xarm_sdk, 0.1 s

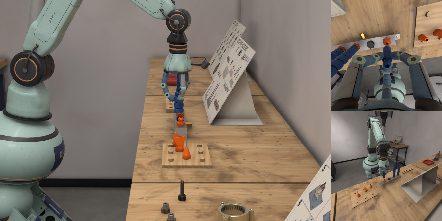R 455 -79 990, -1 1 -100, -66 -75 0, 17, tips 0 -16 145, 15 9 145, -14 8 146. Base. Camera 405 -1854 1410, 1 97 -25, 100 -1 0
arm.set_servo_cartesian([455.3, -78.9, 989.8, 179.8, 0.7, -41.1])
arm.set_gripper_position(101)
arm.move_thumb(0.0, -15.7, 145.2)
arm.move_index(15.1, 8.8, 145.4)
arm.move_middle(-13.9, 8.2, 145.7)
base.move(0.0, 0.0, 0.0)

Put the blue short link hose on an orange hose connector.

arm.set_servo_cartesian([455.2, -78.9, 990.0, 179.9, 0.9, -41.1])
arm.set_gripper_position(13)
arm.move_thumb(0.0, 7.4, 132.2)
arm.move_index(-13.9, -7.2, 124.4)
arm.move_middle(15.1, -9.8, 123.6)
base.move(0.0, 0.1, 0.0)
